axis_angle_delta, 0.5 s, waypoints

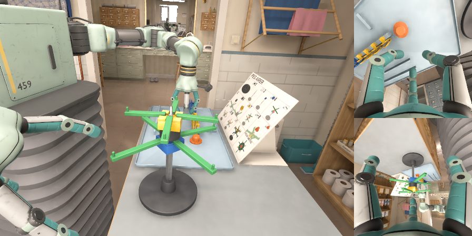R 350 -232 268, 18 55 -82, -70 65 29, 142, tips 0 -82 147, 71 41 146, -71 41 146. L 423 331 151, -1 -3 -100, 23 -97 3, 46, tips 0 31 147, 27 -15 147, -27 -16 146. Base. Camera 552 -399 471, -19 88 -43, 97 24 5

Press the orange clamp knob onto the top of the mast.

right position: 0.0 0.0 0.0; thumb: 0.0 -0.1 0.0; index: 0.0 -0.1 0.0; middle: 0.0 0.0 0.0
left position: 5.4 2.7 -9.0; rotation: 0.85 -0.29 0.44 1.7; thumb: 0.0 0.0 0.0; index: 0.0 0.0 0.0; middle: 0.0 0.0 0.0
base: 0.0 0.0 0.0
